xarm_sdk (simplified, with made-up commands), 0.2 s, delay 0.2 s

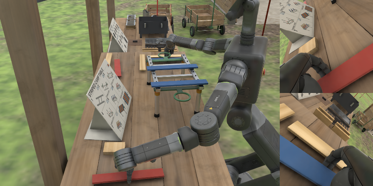R 616 -578 827, 1 -2 -100, 48 -88 2, 40, tips 15 20 124, 23 75 125, 7 74 125, -10 41 59, -21 39 54. L 331 627 826, 1 -2 -100, -54 84 -3, 40, tips 15 -18 124, 23 -73 126, 6 -73 125, -10 -40 60, -21 -40 54. Base. Camera -86 1359 1717, 38 -78 -51, -90 -43 -1
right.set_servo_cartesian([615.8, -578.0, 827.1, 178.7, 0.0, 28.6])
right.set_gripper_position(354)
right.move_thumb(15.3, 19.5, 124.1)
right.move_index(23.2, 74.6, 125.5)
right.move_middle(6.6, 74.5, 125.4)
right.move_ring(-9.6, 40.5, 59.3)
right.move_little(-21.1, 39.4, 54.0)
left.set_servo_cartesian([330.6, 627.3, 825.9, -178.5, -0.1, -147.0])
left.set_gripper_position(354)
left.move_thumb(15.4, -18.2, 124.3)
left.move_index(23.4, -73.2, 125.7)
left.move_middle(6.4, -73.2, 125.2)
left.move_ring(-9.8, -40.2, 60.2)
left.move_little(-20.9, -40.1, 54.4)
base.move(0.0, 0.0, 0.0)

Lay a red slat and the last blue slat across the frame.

right.set_servo_cartesian([615.5, -514.0, 874.5, 179.1, 0.2, 28.5])
right.set_gripper_position(223)
right.move_thumb(16.3, 36.5, 121.1)
right.move_index(22.4, 66.4, 124.3)
right.move_middle(6.4, 65.2, 123.1)
right.move_ring(-9.7, 40.6, 57.9)
right.move_little(-21.1, 40.4, 52.0)
left.set_servo_cartesian([330.1, 627.5, 872.2, -178.5, 0.0, -147.0])
left.set_gripper_position(223)
left.move_thumb(16.9, -35.9, 121.1)
left.move_index(22.5, -64.6, 124.2)
left.move_middle(6.0, -64.7, 123.0)
left.move_ring(-9.8, -41.2, 57.2)
left.move_little(-20.9, -40.1, 52.4)
